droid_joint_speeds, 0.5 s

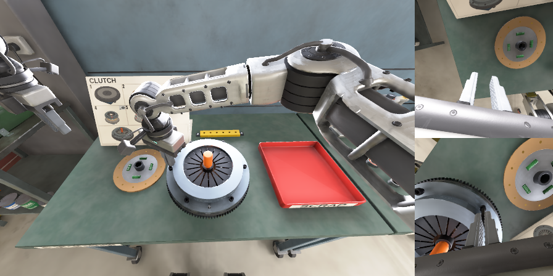R joints 98 -8 -103 80 -80 78 -65, 376 118 135, 0 0 -100, 47 88 -1, 5. L joints 78 72 -62 95 -92 108 1, 419 419 233, 0 0 -100, -34 -94 0, 24. Torso joints 465. Base. Head 0 45. Camera 121 0 490, 71 0 -71, 0 -100 0

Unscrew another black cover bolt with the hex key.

[-0.09, -0.02, 0.10, -0.03, -0.11, 0.08, -2.16, 1.00, 0.00, 0.00, 0.00, 0.00, 0.00, 0.00, 0.00, 0.78, 0.000, 0.000, 0.000, 0.000, 0.00, 0.00]
